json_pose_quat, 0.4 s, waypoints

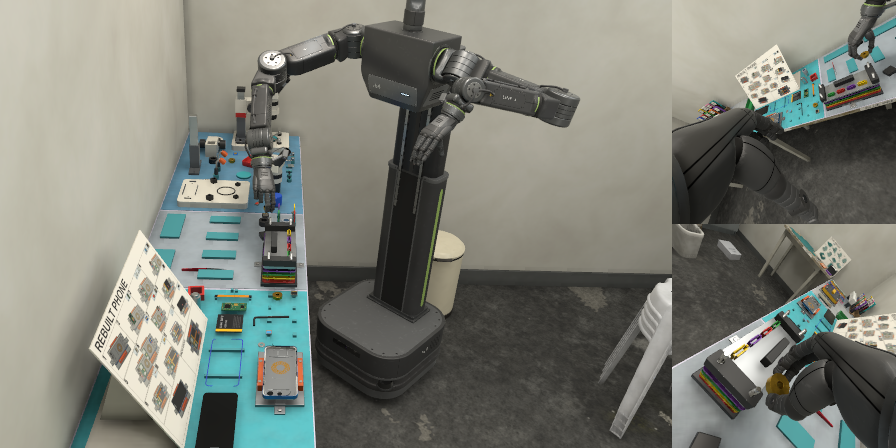R 594 -71 147, -1 0 -100, 57 82 0, 20, tips 13 22 104, 20 55 105, 5 55 105, -9 35 47, -18 35 43. L 387 324 387, 0 0 -100, -97 25 0, 81, tips 13 10 103, 18 -89 104, 3 -90 105, -11 -90 102, -24 -88 86. Base. Camera 1742 1116 1016, -68 -55 -48, -66 75 7
{"right": {"position": [0.594, -0.071, 0.147], "rotation": [0.003, -0.301, -0.954, -0.001], "gripper": 0.020, "thumb": [0.013, 0.022, 0.104], "index": [0.020, 0.055, 0.105], "middle": [0.005, 0.055, 0.105], "ring": [-0.009, 0.035, 0.047], "little": [-0.018, 0.035, 0.043]}, "left": {"position": [0.387, 0.324, 0.387], "rotation": [0.000, 0.610, -0.792, 0.000], "gripper": 0.081, "thumb": [0.013, 0.010, 0.103], "index": [0.018, -0.089, 0.104], "middle": [0.003, -0.090, 0.105], "ring": [-0.011, -0.090, 0.102], "little": [-0.024, -0.088, 0.086]}, "base": [0.000, 0.000, 0.000]}

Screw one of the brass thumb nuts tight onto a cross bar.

{"right": {"position": [0.593, -0.071, 0.147], "rotation": [0.001, -0.299, -0.954, -0.002], "gripper": 0.006, "thumb": [0.014, 0.034, 0.101], "index": [0.019, 0.047, 0.103], "middle": [0.005, 0.049, 0.102], "ring": [-0.008, 0.035, 0.048], "little": [-0.018, 0.034, 0.044]}, "left": {"position": [0.387, 0.323, 0.387], "rotation": [-0.002, 0.611, -0.792, 0.000]}}
